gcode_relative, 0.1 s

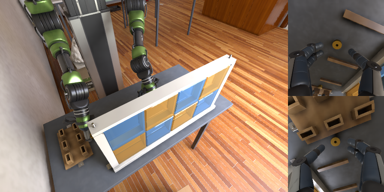R 420 -275 56, -8 -8 -99, -96 27 5, 58, tips 0 -38 145, 12 37 147, -12 37 147. L 412 76 57, -6 -7 -100, 97 25 -7, 63, tips 0 41 145, 12 -39 146, -12 -39 146. Base. Camera 875 -213 706, -58 34 -74, 53 85 -3

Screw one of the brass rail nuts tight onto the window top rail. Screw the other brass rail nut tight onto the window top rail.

T1 G91 G1 X0.8 Y-0.1 Z-9.6 A0.0 B0.0 C0.0 S45.7
T1 M100 (thumb) 0.0 8.2 0.0
T1 M100 (index) 0.0 -9.3 0.0
T1 M100 (middle) 0.0 -9.4 0.0
T2 G91 G1 X0.7 Y-0.2 Z-10.7 A0.0 B0.0 C0.0 S51.8
T2 M100 (thumb) 0.0 -8.3 0.0
T2 M100 (index) 0.0 8.3 0.0
T2 M100 (middle) 0.0 8.4 0.0
